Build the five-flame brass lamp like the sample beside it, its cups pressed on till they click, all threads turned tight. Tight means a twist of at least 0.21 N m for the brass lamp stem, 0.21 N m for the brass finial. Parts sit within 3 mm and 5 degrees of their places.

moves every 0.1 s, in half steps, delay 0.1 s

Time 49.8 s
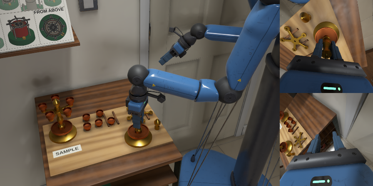C536 R530675557429571502523521595042e651631554 L501692458500600500458500409027e580642449

L500510500500600500500
L500510500500600500500
L500510500500602500500
L500510500500602500500
L500512500500602500500
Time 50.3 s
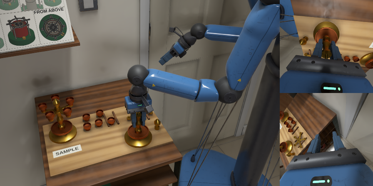C536 R530675557429571502523521595042e651631554 L501692458500600500401500483027e580642449

L500512500500602500500
L500512500500590500500
L500512500500574500500
L500514500500562500500
L500514500500558500500
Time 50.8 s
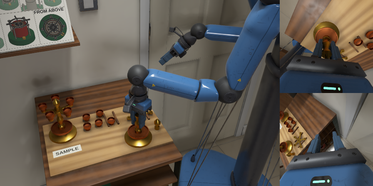C536 R530675557429571502523521595042e651631554 L501692458500600500424500565027e580642449

L500514500500558500500
L500514500500558500500
L500512500499546498500
L500512500499524498500
hold
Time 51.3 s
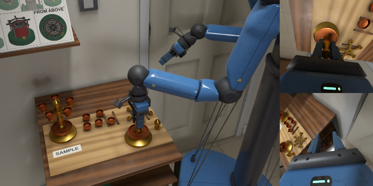C536 R530675557429571502523521595042e651631554 L501692458500600500464500593028e580642449

hold
L500512500500502500519
hold
hold
hold
hold
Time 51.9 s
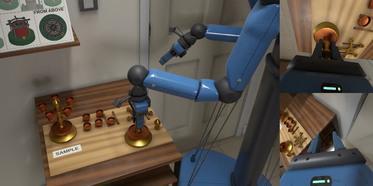C536 R530675557429571502523521595042e651631554 L501692458500600500467500594033e580642449

L500502500500502500500
hold
hold
hold
hold
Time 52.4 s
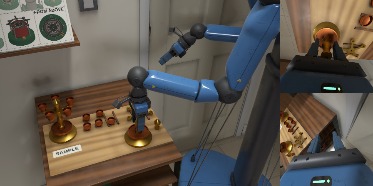C536 R530675557429571502523521595042e651631554 L501693458500600500468500595046e580642449

hold
L505478502498498505500
L515456507494498513500
L530460510491498523500
L541474517490498530500
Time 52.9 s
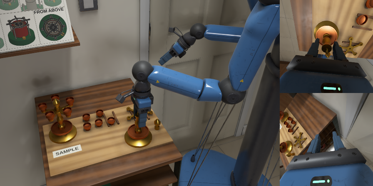C536 R529675557429571502523521595042e651631554 L503687459493600497467501594046e584643449

L545486521489500532500
L540496527489504532500
L526506541491510531500
L513516555492516529500
L494528569491518527500
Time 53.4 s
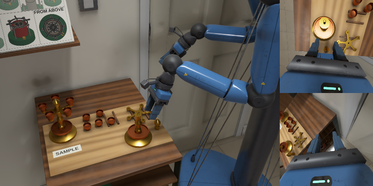C536 R530675557429571502523521595042e651631554 L513686468463592489471500596046e606643444

L481536580493520526500
L474538589496522527500
L473538587497522525500
L478532572499518520500
L484524553501512515500
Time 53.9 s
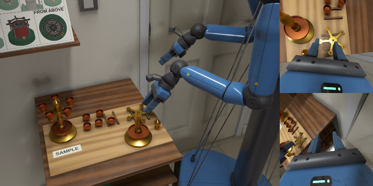C536 R529675557429571502523521595042e651631554 L508695490440580493490501599046e604643441

L492512529
L498504507501502502500
L500500500
hold
L500500500500500500478
